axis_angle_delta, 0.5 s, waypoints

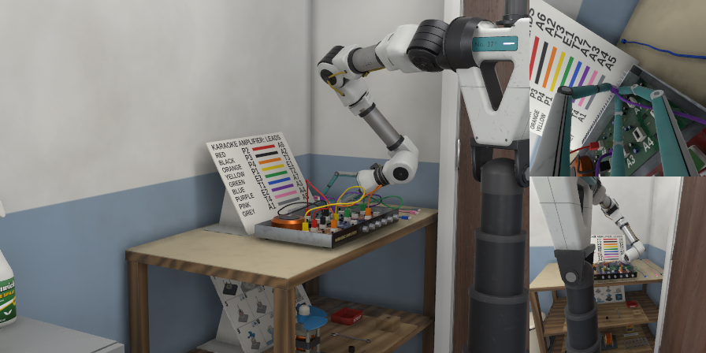R -115 -714 901, 25 -87 -43, -12 41 -90, 8, tips 0 -20 199, 4 4 199, -4 4 199. Base. Camera 1645 1029 1345, -65 -75 -15, -76 65 0

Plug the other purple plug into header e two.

position: 0.0 0.0 2.6; rotation: -0.31 -0.94 0.14 0.1; gripper: 0.4; thumb: 0.0 0.8 -0.2; index: -1.1 -0.7 -0.5; middle: 1.1 -0.7 -0.5
